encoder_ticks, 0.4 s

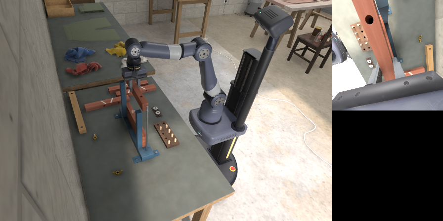R joints 5 31 47 0 102 -96, 557 -47 1099, 0 -1 -100, 100 1 0, 28. Torso joints 400. Base. Camera 841 846 1789, -35 -66 -67, -91 41 7
2109,2402,2581,2045,3207,956,28,400,0,0,2048

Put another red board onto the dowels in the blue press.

2109,2381,2746,2045,3065,957,0,400,0,0,2048
